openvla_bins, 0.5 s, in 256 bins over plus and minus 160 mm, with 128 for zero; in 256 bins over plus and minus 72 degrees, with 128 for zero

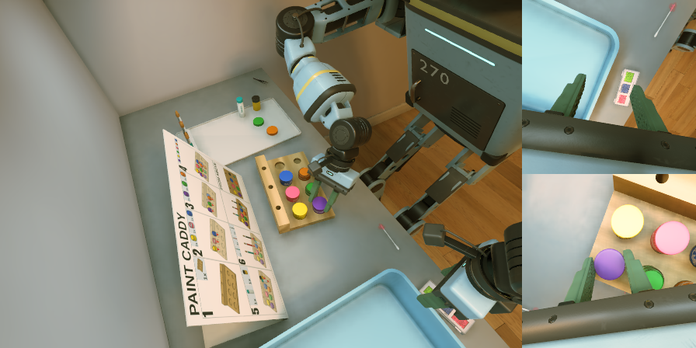R 158 75 716, -20 80 56, -75 -49 43, 38. L 308 196 464, 0 50 87, 80 -53 30, 60. Base. Camera 683, -8 -59 -80

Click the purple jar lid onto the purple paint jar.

127 135 135 128 128 128 66 128 128 128 128 128 128 140 128 128 128
